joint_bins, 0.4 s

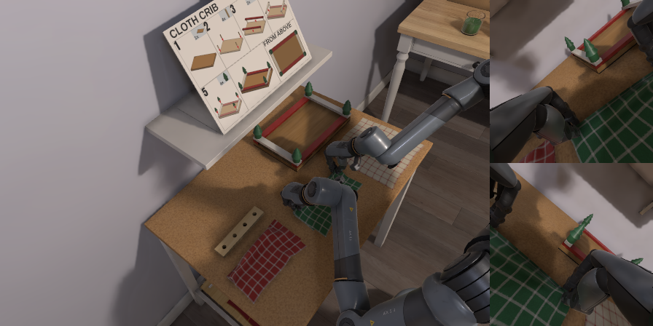R joints 79 44 -104 102 35 -50 94, 596 -11 35, 0 0 -100, 98 19 0, 0, tips 17 30 123, 23 47 124, 6 45 124, -14 43 56. L joints 15 33 -31 111 10 -78 49, 568 188 36, -1 -1 -100, -99 -12 2, 0, tips 16 -36 124, 24 -52 125, 6 -51 125, -14 -43 56. Torso joints 644. Base. Camera 106 648 1058, 54 -33 -77, -61 -79 -9

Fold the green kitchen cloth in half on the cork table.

129 125 124 124 127 132 130 1 128 128 128 128 128 128 128 128 128 128 128 128 129 128 126 123 128 132 129 0 128 128 128 128 128 128 128 128 128 128 128 128 131 128 128 128
